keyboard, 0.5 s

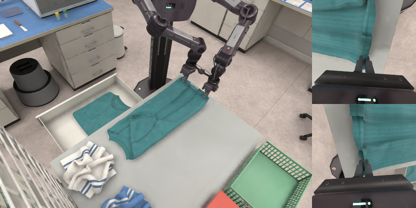R 264 978 968, -14 98 -13, -72 -19 -67, 6. L 391 979 836, -13 98 -13, 72 19 67, 8. Base. Camera 1816, 5 79 61, 100 -7 0

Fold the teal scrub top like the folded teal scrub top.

R> a3 r25 s3 k1 j1 L> a3 r25 s3 k1 j1 x1
